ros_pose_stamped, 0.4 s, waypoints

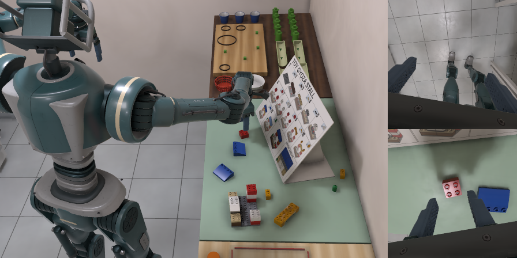R 557 -368 67, -1 0 -100, -79 -61 0, 47. L 428 213 353, 0 0 -100, 0 -100 0, 110. Base. Camera -784 -781 1257, 69 32 -65, 38 -92 -6
right_pose: {position: {x: 0.5569, y: -0.3676, z: 0.0665}, orientation: {x: 0.898, y: -0.439, z: -0.003, w: 0.001}}
right_gripper: {position: 0.0475}
left_pose: {position: {x: 0.4284, y: 0.2131, z: 0.3532}, orientation: {x: 1.000, y: 0.000, z: 0.000, w: 0.001}}
left_gripper: {position: 0.1100}
base: {forward: 0.0000, left: 0.0000, turn_left: 0.000}

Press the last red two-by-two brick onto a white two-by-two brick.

right_pose: {position: {x: 0.5578, y: -0.3696, z: 0.0177}, orientation: {x: 0.898, y: -0.439, z: -0.003, w: 0.001}}
left_pose: {position: {x: 0.4286, y: 0.2133, z: 0.3532}, orientation: {x: 1.000, y: 0.000, z: 0.000, w: 0.001}}
base: {forward: 0.0002, left: 0.0001, turn_left: 0.000}
